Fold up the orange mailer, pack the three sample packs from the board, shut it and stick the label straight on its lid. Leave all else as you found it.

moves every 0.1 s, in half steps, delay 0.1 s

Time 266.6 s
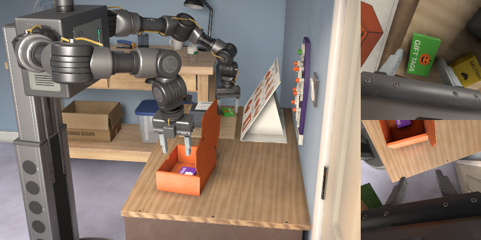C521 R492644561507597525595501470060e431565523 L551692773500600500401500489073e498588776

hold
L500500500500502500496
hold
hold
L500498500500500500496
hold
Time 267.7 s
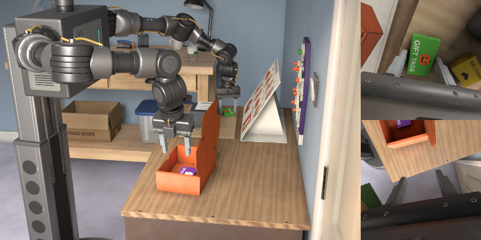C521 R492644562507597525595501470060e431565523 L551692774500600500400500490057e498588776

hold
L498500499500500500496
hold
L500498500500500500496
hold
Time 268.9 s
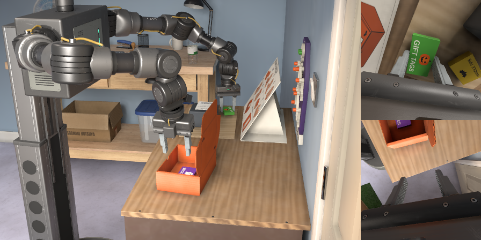C521 R493644562507597525595501470060e431565523 L551686773501600500400501490047e497583779

L483402460502504501500
L471430424502508501500
L460466393501512503500e505472496
L455488382499512502500e510484485
L454498380499512502500e517494473
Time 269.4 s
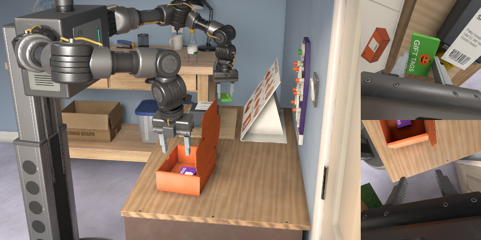C521 R492644562507597525595501470060e431565523 L545668757501600501400501496047e496572782

L454500380499512502500e524496463
L452500379499514502500
L454500377500514500500
L454500380500512500500
L452500379499512502500
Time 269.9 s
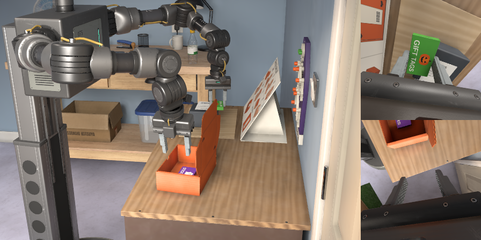C521 R492644562507597525595501470060e431565523 L533668727501600501400501507047e503573769

L452500379499514502500e534500422
L454500380500514500500
L454500380500514500500
L453500381499512502500
L454500380499512502500
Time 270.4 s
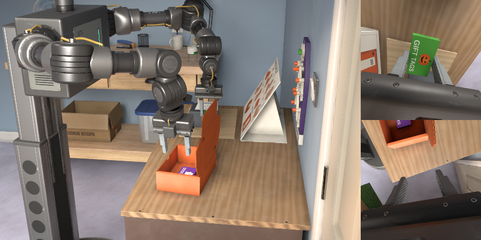C521 R492644561507597525595501470060e431565523 L522668696500600501402500518047e510574747

L454500380500512500500e514504387
L456500381498512499500e509502384
L455502378498512499500e500502383
L457504379
L457510382500504500500
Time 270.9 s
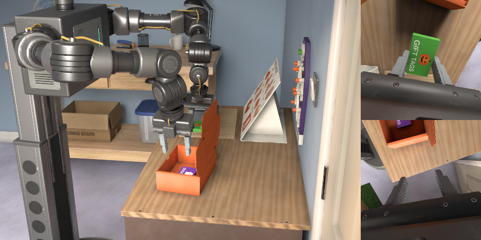C521 R492644561507597525595501470060e431565523 L511669666500600500404500528047e511576718

L461508380e476498375
L461512377e467494371
L464510379498502499500e460500378
L462512382
L469510394
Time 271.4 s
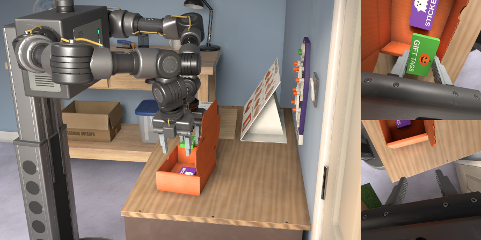C521 R492644561507597525595501470060e431565523 L501672635500600500405500530047e502577687

L472510415
L484506444
L490502475
hold
hold
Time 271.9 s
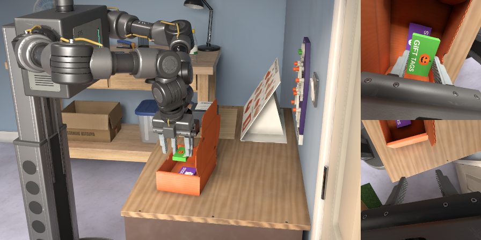C521 R492644561507597525595501470060e431565523 L496673619500600500405500530047e495579675

hold
L507522497
L509546494
L513562492
L513562492
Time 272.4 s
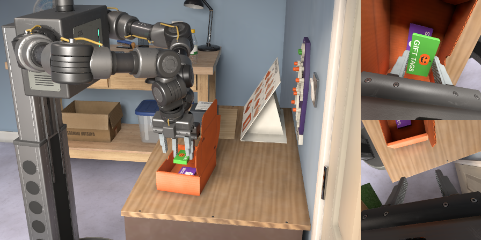C521 R492644561507597525595501470060e431565523 L498679619500600500405500530047e493585673

L510552495
L504538498
L503522499
L500514500
hold
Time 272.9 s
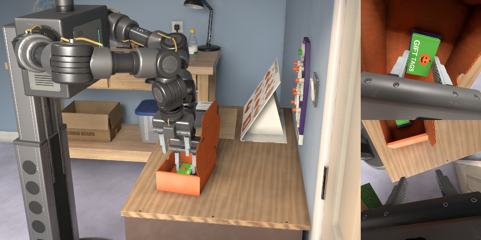C521 R492644561507597525595501470060e431565523 L500690618500600500405500530047e491591671

hold
L500500500
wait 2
L500500500502500501529
hold
L500500500500500500500
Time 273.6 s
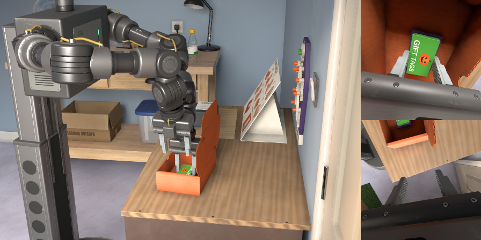C521 R492644561507597525595501470060e431565523 L500690618500600500405500530047e490592670

hold
hold
hold
L499498502
hold
L500480500
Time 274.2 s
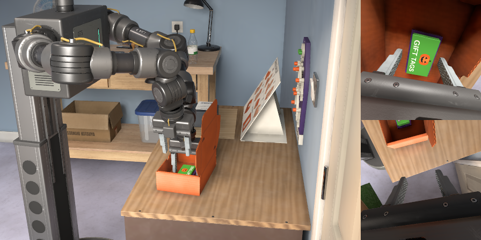C521 R492644561507597525595501470060e431565523 L499690618500600500405500530076e490592671

L500452500
L503422507e523440512
L504402519e532426528
L512410548e544426553
L519440584
